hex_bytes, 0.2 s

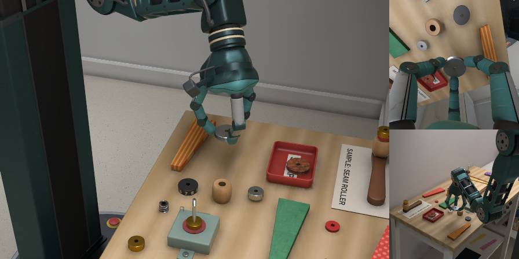R 59 608 901, 0 100 0, -28 1 96, 39, tips 0 -26 152, 25 14 152, -25 14 152. Base. Camera 707, 0 56 83, 100 0 0

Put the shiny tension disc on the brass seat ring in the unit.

8D36CA74380581691ED66800800800800800800800800800800800800
